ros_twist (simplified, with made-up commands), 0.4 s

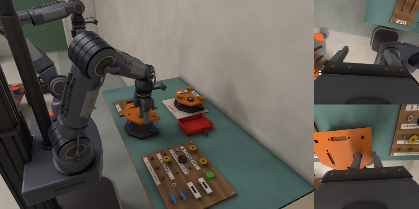R 370 -106 100, -1 1 -100, 6 -100 -1, 34. L 203 382 276, 0 0 -100, 10 -100 0, 110. Base. Camera 107 -821 663, 35 77 -54, 91 -40 2

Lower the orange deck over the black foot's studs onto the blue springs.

right_twist: {linear: {x: -0.001, y: -0.003, z: -0.007}, angular: {x: -0.01, y: -0.01, z: -0.01}}
right_gripper: {position: 0.022}
left_twist: {linear: {x: 0.000, y: 0.000, z: 0.000}, angular: {x: 0.00, y: 0.00, z: 0.00}}
left_gripper: {position: 0.110}
cmd_vel: {linear: {x: 0.000, y: 0.000}, angular: {z: 0.000}}
